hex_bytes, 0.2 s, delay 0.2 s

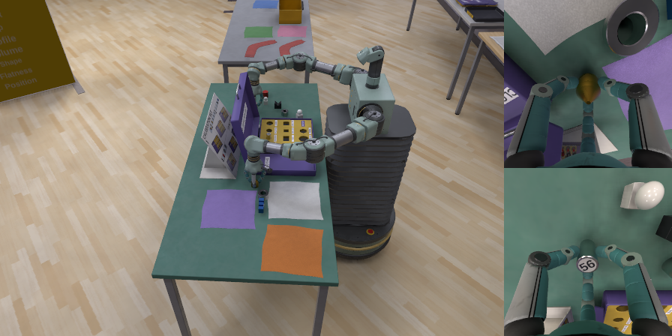R -26 1310 2112, 0 100 0, 83 0 -56, 28, tips 0 -23 146, 19 11 147, -19 11 147. L -33 1325 1415, 0 100 0, -7 0 -100, 34, tips 0 26 147, 22 -12 147, -22 -12 147. Base. Camera 1354, -2 66 75, 100 4 0

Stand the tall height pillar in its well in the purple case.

800800800800800800EC0800800800800800800800800800800800800800800800E108007F27FD7EE80F7F980E80E7F3800800800
